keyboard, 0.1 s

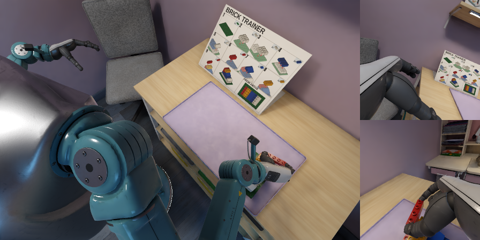R 290 615 167, 39 71 59, 83 0 -55, 38, tips 15 10 124, 14 82 125, 7 45 62. L -409 528 585, 85 41 -33, -39 8 -92, 96, tips 15 12 123, 21 -106 124, 4 -106 125. Base. Camera 748, -5 88 47, 100 5 0

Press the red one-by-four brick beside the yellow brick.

R> a1 f4 w5 k1 e3 x15
